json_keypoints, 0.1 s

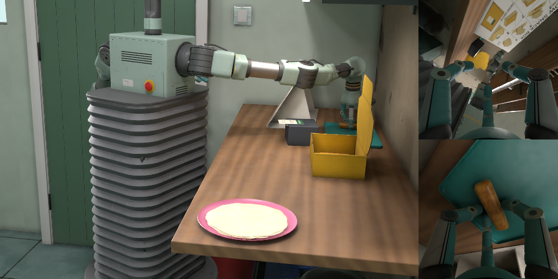R 591 -572 25, 16 2 -99, -74 66 -11, 27, tips 0 -21 146, 31 16 147, -9 2 146. L 377 35 145, 10 -98 -14, 93 5 35, 58, tips 0 37 146, 32 -19 146, -32 -19 147. Base. Camera -1483 -1308 558, 79 55 -28, 57 -82 2
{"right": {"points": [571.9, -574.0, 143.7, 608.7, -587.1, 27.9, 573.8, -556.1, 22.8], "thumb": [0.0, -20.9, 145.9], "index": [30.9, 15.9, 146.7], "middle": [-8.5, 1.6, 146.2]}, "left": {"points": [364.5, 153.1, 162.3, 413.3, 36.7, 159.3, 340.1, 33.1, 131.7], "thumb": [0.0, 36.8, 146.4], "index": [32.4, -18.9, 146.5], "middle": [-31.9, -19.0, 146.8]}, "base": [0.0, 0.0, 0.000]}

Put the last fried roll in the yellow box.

{"right": {"points": [571.4, -574.0, 148.8, 602.8, -582.2, 32.1, 578.8, -560.8, 28.6], "thumb": [0.0, -20.6, 145.8], "index": [24.9, 14.4, 145.7], "middle": [-3.5, 1.9, 144.4]}, "left": {"points": [364.3, 153.2, 162.4, 413.1, 36.8, 159.4, 339.9, 33.2, 131.7], "thumb": [0.0, 36.8, 146.2], "index": [33.2, -19.0, 146.7], "middle": [-31.6, -18.9, 146.8]}}
